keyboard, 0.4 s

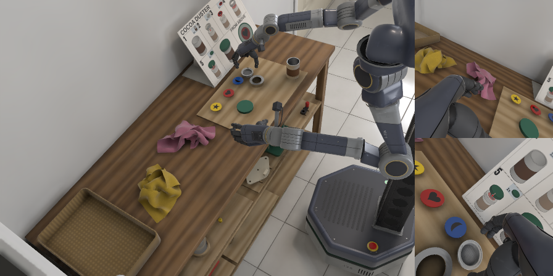R 0 1191 1358, 1 100 0, -97 1 22, 70, tips 15 4 125, 24 89 125, 6 90 125, -10 40 66, -21 39 60. L -10 1084 917, -6 58 81, 100 0 8, 96, tips 15 12 123, 21 -106 124, 4 -106 125, -13 -107 122, -28 -104 102. Base. Camera 2053, -12 77 62, 99 15 0

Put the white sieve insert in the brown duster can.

R> s2 x1
